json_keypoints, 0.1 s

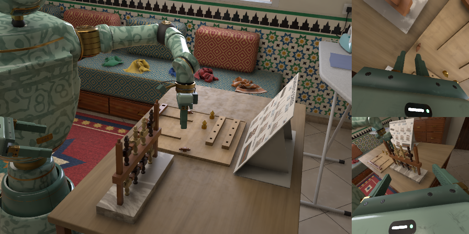R 461 -157 264, 36 88 -33, 93 -38 0, 110. L 479 349 140, 9 -6 -99, -73 67 -11, 27. Base. Camera 1219 -505 752, -60 66 -46, 72 69 6
{"right": {"points": [418.6, -262.4, 303.0, 401.2, -132.8, 264.1, 521.5, -181.9, 263.5]}, "left": {"points": [467.5, 356.9, 259.5, 461.4, 365.1, 137.6, 495.7, 333.8, 142.8]}, "base": [0.0, 0.0, 0.000]}

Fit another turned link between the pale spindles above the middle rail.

{"right": {"points": [419.0, -262.6, 302.8, 401.7, -133.0, 263.8, 522.0, -182.3, 263.3]}, "left": {"points": [461.9, 379.8, 213.3, 456.3, 387.0, 91.4, 488.3, 353.4, 96.9]}}
